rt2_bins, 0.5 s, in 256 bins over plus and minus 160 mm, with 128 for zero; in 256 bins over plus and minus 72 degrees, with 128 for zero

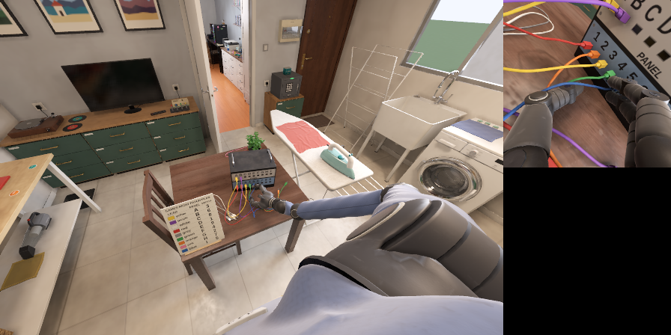R 738 -449 793, 89 19 -42, 38 -80 46, 41, tips 0 -18 177, 15 46 178, -15 46 178. Base. Camera 124 -54 1737, 61 -39 -69, -54 -84 0

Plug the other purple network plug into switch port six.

0 130 125 129 128 128 128 185 128 128 128 128 128 128 128 128 128 128 128 128
